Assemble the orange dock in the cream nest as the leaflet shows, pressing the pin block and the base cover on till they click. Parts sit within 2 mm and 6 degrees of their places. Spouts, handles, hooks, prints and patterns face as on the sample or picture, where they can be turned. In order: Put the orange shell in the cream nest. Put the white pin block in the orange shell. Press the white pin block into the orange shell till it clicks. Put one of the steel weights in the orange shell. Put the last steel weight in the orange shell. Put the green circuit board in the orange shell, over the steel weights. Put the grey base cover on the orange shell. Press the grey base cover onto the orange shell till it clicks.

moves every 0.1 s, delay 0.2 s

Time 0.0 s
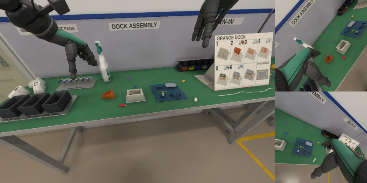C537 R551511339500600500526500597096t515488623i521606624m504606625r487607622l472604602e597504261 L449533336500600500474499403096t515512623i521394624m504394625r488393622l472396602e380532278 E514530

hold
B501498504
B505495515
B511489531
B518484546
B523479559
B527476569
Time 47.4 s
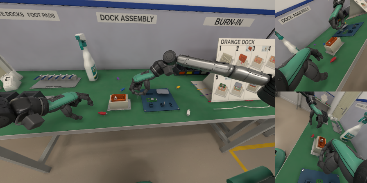C540 R500577340488598482401490513000t517539607i519553608m507544569r490541562l479540556e597531299 L443583319526594521462530413053t515487624i524420625m506419625r490460566l479461559e372542218 E486533

R464500503496496501500
R476501502497497501500
R488499501
hold
R500499500
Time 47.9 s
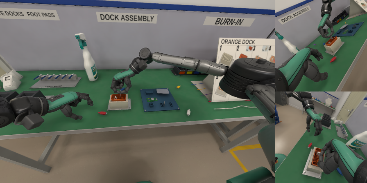C540 R479577342489596473401490505000t517539607i519553608m507544569r490541562l479540556e578532310 L443583318526594521462530413053t515487624i524420625m506419625r490460566l479461559e372542217 E486533

hold
hold
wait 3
R500504500500497498500
R500508500500495497500
R500511499499494497500
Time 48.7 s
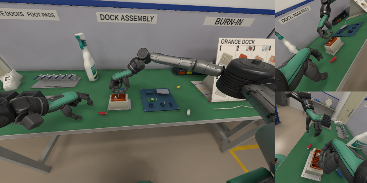C540 R478577342489596473401490504000t517539607i519553608m507544569r490541562l479540556e576532310 L443583319526594521462531413053t515487624i524420625m506419625r490460566l479461559e372542218 E486533

R500510500499496498500
R500509500
R500507500
hold
R500501499
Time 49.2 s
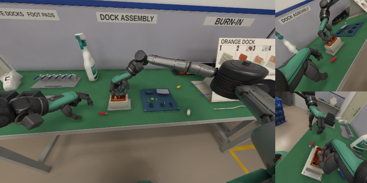C540 R478581342495596471400494498000t517539607i519553608m507544569r490541562l479540556e573534311 L443583319526594521462530413053t515487624i524420625m506419625r490460566l479461559e372542218 E486533

hold
hold
Rt500502499
Rt500501500i500499500
Rt500499500i500501500
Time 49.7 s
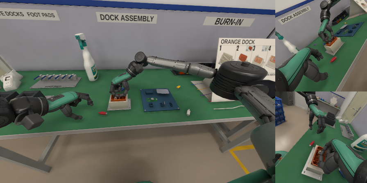C540 R478582342495596471400494498000t517539607i519553608m507544569r490541562l479540556e573534311 L443583319526594521462531413053t515487624i524420625m506419625r490460566l479461559e372542218 E486533

Rt500498500i500502500
Rt500497500i500503500
Rt500496500i499503500
Rt500495501i499504500
hold
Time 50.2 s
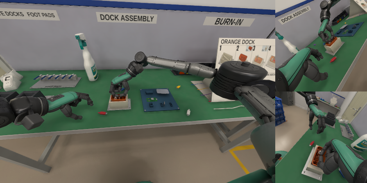C540 R478582342495596471400494498000t517537606i519555608m507544569r490541562l479540556e573534311 L443583319526594521462531413053t515487624i524420625m506419625r490460566l479461559e372542218 E486533

Rt500496500i500502500
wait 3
R501499500
R504495500
R509490500501501500500t500499501
R522490499503504500500t500502500i500501500m500500501r500500501l500500501e524491492
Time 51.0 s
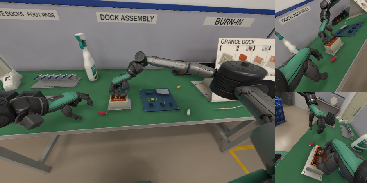C540 R478582342495596471400494498003t518533606i519558608m507544569r490541562l479540556e573534311 L443583319526594521462531413053t515487624i524420625m506419625r490460566l479461559e372542218 E486533

R536495498506506500500t500503500m500500502r500500502l500500502e537491486
R548499498507507500500m500499503r500499503e548493478
R552499498507507500500t500502500m500500504r500500502
R553499498506507500500r500500502l500499501
R553500498507507499500
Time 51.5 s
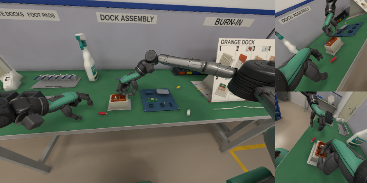C540 R491580341493597478400494504002t518534606i519559608m507544571r490541564l479540557e586531306 L443583319526594522462531413053t515487624i524420625m506419625r490460566l479461559e372542218 E486533

R553500498507507499500l500499501
R552500497507508499500
R551501498507508500500l501500501
R549505498507507500500
R544513498506506500500
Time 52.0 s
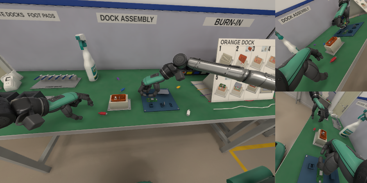C540 R517580341492599491402493516001t518535607i519559608m507544574r490541565l478539559e608533289 L443583319526594521462531413053t515487624i524420625m506419625r490460566l479461559e372542218 E486533

R536520498504505499500
R525520499503503499500
R515516500502502499500
R507509500501501500500
hold
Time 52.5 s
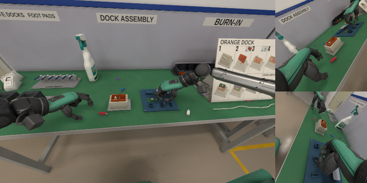C540 R537587340492600502404492525001t518535607i519559608m507544574r490541566l479539559e619535272 L443583319526594522462531413053t515487624i524420625m506419625r490460566l479461559e372542218 E486533

hold
hold
hold
R500503500500499500500
R500506500
R500508500500499500500
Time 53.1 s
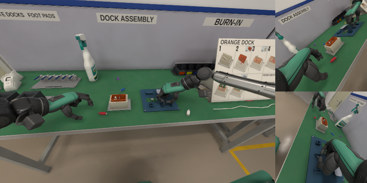C540 R539589340492600503404491526001t518535607i519559608m507544574r490541566l479539559e620535271 L443583319526594521462531413053t515487624i524420625m506419625r490460566l479461559e372542218 E486533

R500506500
R500504500
hold
hold
hold
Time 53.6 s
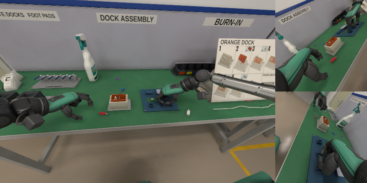C540 R539592340492600503404491525001t518535607i519559608m507544574r490541566l479539559e619536271 L443583319526594521462531413053t515487624i524420625m506419625r490460566l479461559e372542218 E486533

Rt500504500i500495500
hold
Ri501495500
Rt500503500i501495499
Rt500503500
Rt500501500i500499500
Rt500501498i500498498m500500499l500500499
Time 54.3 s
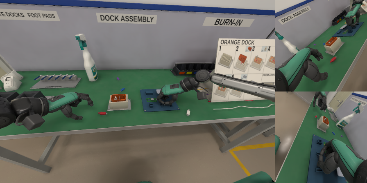C540 R539592340492600503404491525000t518539607i519553608m507544574r490541566l479539559e619536271 L443583319526594521462531413053t515487624i524420625m506419625r490460566l479461559e372542218 E486533

Rm500500497r500500498l500500498
Rt500502498i500497498r500500497
R500498500m500500497l500500498
R500492500
R500482500
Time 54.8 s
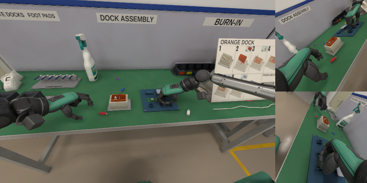C540 R539592340492600503404491525000t517539606i519553608m507544572r490541564l479539558e619536271 L443583319526594521462531413053t515487624i524420625m506419625r490460566l479461559e372542218 E486533

R498470500
R494463500499499500500
R478468501497497500500m500500499r499500499l500501499
R462479502494496500500e482492533
R449491503493494500500e474490542
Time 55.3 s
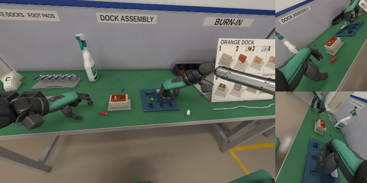C540 R538582340492600502403491525000t517539606i519552608m507544570r490541563l479539557e619535271 L443583319526594522462531413053t515487624i524420625m506419625r490460566l479461559e372542218 E486533

R445497503492494500500
R443501502492494500500
R443501502492494500500
R444502502493494501500e456497538
R444501502493494501500e455498533
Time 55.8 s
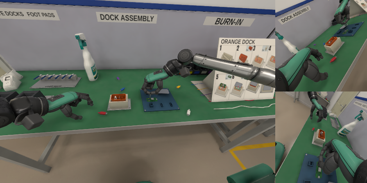C540 R515576341492599489402494517000t517539606i519552608m507544569r490541562l478540556e606531290 L443583318526594521462530413053t515487624i524420625m506419625r490460566l479461559e372542217 E486533

R447500502493494501500e452499530
R451501502493495500500
R462501502495496500500
R474500501497497501500
R487500500
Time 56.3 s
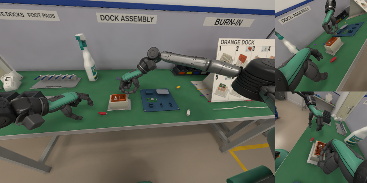C540 R488577342494597476400495507000t517539606i519552608m507544569r490541562l478540556e584531307 L443583319526594522462530413053t515487624i524420625m506419625r490460566l479461559e372542218 E486533

hold
hold
hold
hold
hold
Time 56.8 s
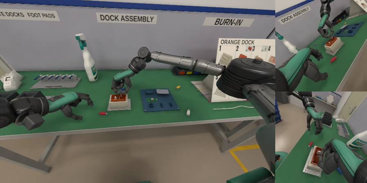C540 R481577342494596473400495504000t517539606i519552608m507544569r490541562l478540556e577532310 L443583319526594522462531413053t515487624i524420625m506419625r490460566l479461559e372542218 E486533

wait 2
R501506500500501499500
R501512499501502498500
R501515499501502498500
R500512499
R500507500
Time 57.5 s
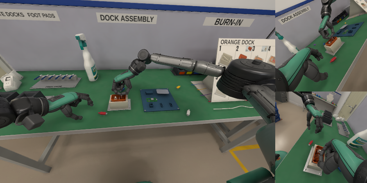C540 R481580342495596474400496506000t517539606i519552608m507544569r490541562l478540556e577532310 L443583319526594521462531413053t515487624i524420625m506419625r490460566l479461559e372542218 E486533

hold
hold
hold
Rt500501500i500499500
Rt501500500i500499500
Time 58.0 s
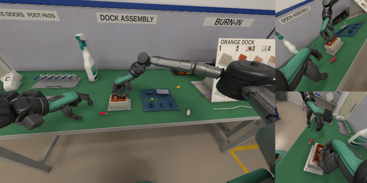C540 R481583342495596474400497506000t517539606i519552608m507544569r490541562l478540556e577533310 L443583319526594521462531413053t515487624i524420625m506419625r490460566l479461559e372542218 E486533

Rt500499500i500501500
Rt500498500i500502500
Rt500497500i500503500
Rt500496500i500504500
Rt500496501
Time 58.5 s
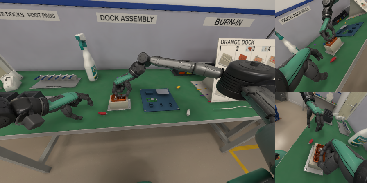C540 R481583342495596474400497506000t518538606i519554608m507544569r490541562l478540556e577533310 L443583319526594521462531413053t515487624i524420625m506419625r490460566l479461559e372542218 E486533

Rt500496500
Ri499501500
hold
hold
Rt499499501
R500497500
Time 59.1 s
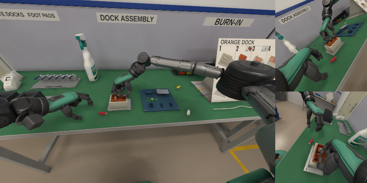C540 R481583342495596474400497506003t518533606i518557608m507544569r490541562l478540556e577533310 L443583319526594521462531413053t515487624i524420625m506419625r490460566l479461559e372542218 E486533

R500491500501499501500
R499487501504498505500t500500501i500501500m500500501e507495497
R498486501507497509500t500502500m500500502r500500502l500500502
R498488501510496511500m500499503l500499503
R498489501510495512500m499499503
R499491501510496512500m499500502r500500502l501499502
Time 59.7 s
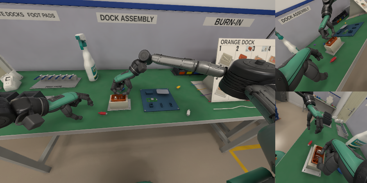C540 R480579343490597479401491504003t517533607i518558608m507544570r490541562l478540556e579532309 L443583319526594521462531413053t515487624i524420625m506419625r490460566l479461559e372542218 E486533

R498493501508496510500m500501502
R499495501506497507500r500500502
R499497500
hold
hold
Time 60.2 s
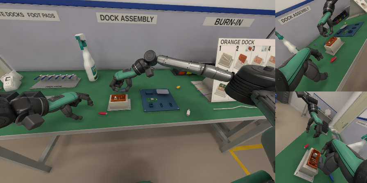C540 R479575344474596492404474494002t517535607i518559608m507544574r490540565l479539559e584536307 L443583319526594521462531413053t515487624i524420625m506419625r490460566l479461559e372542218 E486533

R500500500
Rt501501500i500501500
Rt512506502i499507503m499499504r500500501
Rt534520499i498537511m498509530r500498514l500498505
Rt544536489i503567501m495551551r497523547l497507528
Rt536549476i508571487m497596533r492574549l488540544
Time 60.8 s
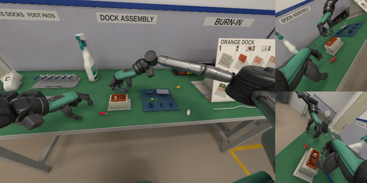C540 R479574344474596493404473493001t523537608i518563610m506543576r490540567l479539559e584536307 L443583319526594521462531413053t515487624i524420625m506419625r490460566l479461559e372542218 E486533

Rt511551468i508545482m500597502r493605515l480578524
Rt495537473i506518488l483575500
Rt487521485i503506495m502520486r500530486l493539490
Rt493504499i498492508m500501499r501503497l499511493
Rt496487510i492462524m499463517r501476514l500493505
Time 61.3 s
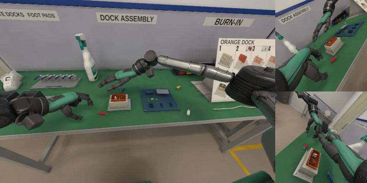C540 R479574344474596493404473493028t562600575i525638602m504647609r483640603l460613594e584536307 L443583319526594521462531413053t515487624i524420625m506419625r490460566l479461559e372542218 E486533

Rt491471514i491430527m500414505r504429509l506462512
Rt479458509i495421514m502404471r506406475l515429492
Rt469456497i499446502m502434453r506429453l516433466
Rt476468494i500475497r503470455l519464457
Ri500494499l509493475
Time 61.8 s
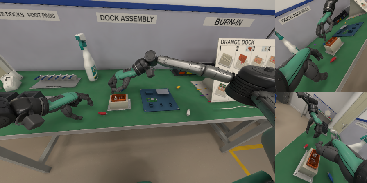C540 R479574344474596493404473493000t542571588i516565628m505554602r488553602l461555598e584536307 L443583319526594521462531413053t515487624i524420625m506419625r490460566l479461559e372542218 E486533

Rt494495496m501498496r500499493l501499492
Rt497498498i500498499m501499498r500500496l500500496
R502501500t498497499i501496499m500500496r500500497
R504503500500500501500m500501497
R506505500i501496499
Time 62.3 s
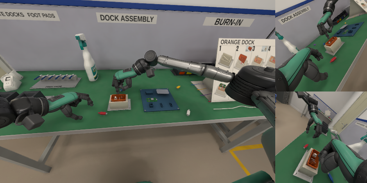C540 R479574344474596493404473493000t522546580i517551625m506543577r490540567l478539561e584536307 L443583319526594521462531413053t515487624i524420625m506419625r490460566l479461559e372542218 E486533

R506506500i500498499
R505507500
R504507500
R502506500
R501505500i500502501
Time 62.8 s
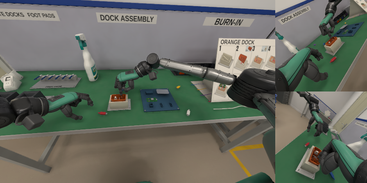C540 R481577344473596493404472493000t521544580i518545624m506544574r490540566l478539560e586537306 L443583319526594521462531413053t515487624i524420625m506419625r490460566l479461559e372542218 E486533

R500503498
R500501497
R500499496i499502501
R501499496
R501499495
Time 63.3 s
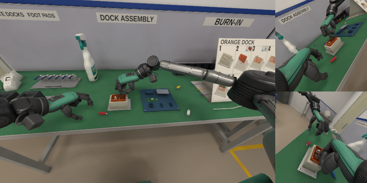C540 R482579343473596493404473493000t521544580i518547624m506544574r490540566l478539560e587539305 L443583319526594521462531413053t515487624i524420625m506419625r490460566l479461559e372542218 E486533

R501500495i500501500
R500499496
R500498497
R500495498i500502501e501494500
R501493499i500502501
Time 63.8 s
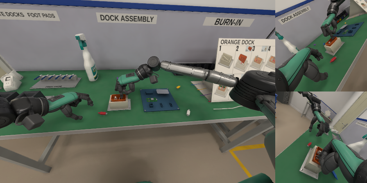C540 R482579341473596493404472493000t521543580i518545624m506544574r490540566l478539560e588538305 L443583319526594521462531413053t515487624i524420625m506419625r490460566l479461559e372542218 E486533

R501491501
R502491502
R502492502
R502494501
R501496500
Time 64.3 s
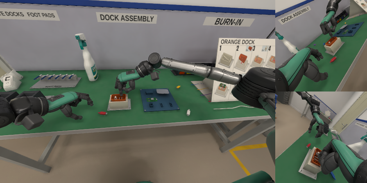C540 R482575341473596493404472493000t521544580i518547624m506544574r490540566l478539560e589536305 L443583319526594521462531413053t515487624i524420625m506419625r490460566l479461559e372542218 E486533

R500498500
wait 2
Rt500501502i499504501
Rt499500515i498518504
Rt497483537i497537504
Rt495455541i498548500
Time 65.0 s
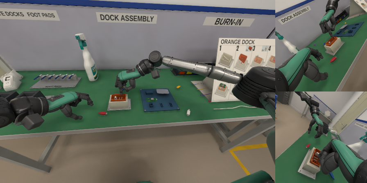C540 R483574341473596493404472493000t521544581i518548625m506544574r490540566l478539560e589536305 L443583319526594521462531413053t515487624i524420625m506419625r490460566l479461559e372542218 E486533

Rt495449528i499542496l501500500
Rt497461509i500526495
Rt498480498
Rt499491498
hold
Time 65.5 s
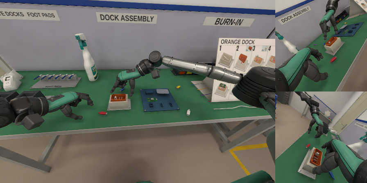C540 R483574341473596493404472493061t516496625i515600625m506544574r490540566l478539560e589536305 L443583319526594521462531413053t515487624i524420625m506419625r490460566l479461559e372542218 E486533

Rt500498500
R501500500t500508502i500497501
R508501502501500498500t500514502i500492502
R515503503501500497500i500489501
R523504505501500496500t500510500i500488500
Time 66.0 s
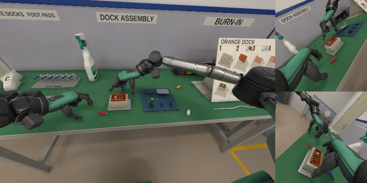C540 R483574341473596493404472493071t515488623i515605624m506544574r490540566l479539560e589536304 L443583319526594521462531413053t515487624i524420625m506419625r490460566l479461559e372542218 E486533

R528506506501500495500i500489494
R530506507502499494500i500488487
R530506507502499494500t500500497i501488483e512495492
R530505507502500494500t500504494i501490488
R530505507502500494500t501510486i501490494
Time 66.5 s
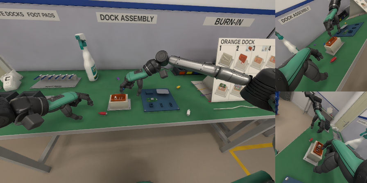C540 R494576344480598495402480493045t515504625i515585620m506544574r490540566l479539560e594535301 L443583319526594521462531413053t515487624i524420625m506419625r490460566l479461559e372542218 E486533

R531506507502500493500t501511484i501490499
R530507508502500494500t501510487i501495500
R529509507501500494500t501509494i501495500
R528512506501499494500t501509498i500497500
R526516506501499494500t501506500i500499500e507499494
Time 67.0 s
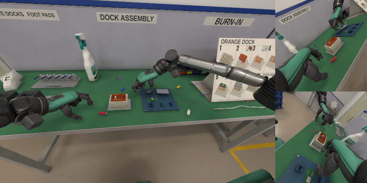C540 R510579347490599498401490492026t516516609i517569608m506544574r490540566l479539560e599534297 L443583319526594522462531413053t515487624i524420625m506419625r490460566l479461559e372542218 E486533

R524519506501500495500t500500499i500498499m500500498r500501498l500501499
R519518505501500496500i500499500m499500500r500500499l500501500
R513515503t500502500m500500501
R507509501501500499500m500500501r500500501
Rt500504500
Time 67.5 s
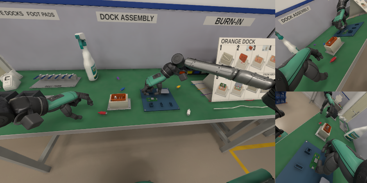C540 R523587350499600499400499491018t517522606i517566607m506544573r490540565l478539559e603535294 L443582318526594521462531413053t515487624i524420625m506419625r490460566l479461559e372542217 E486533

Rt500500499i500498499
R499500500t500501499i500497499m500500498r500500498l501500499
Rt501500500i500499500m500501500r500499500l501500500
R500503500t500502500i500499500m500500499r500500499l500500499
R500507499i500501500m500500501r500500501l500500501
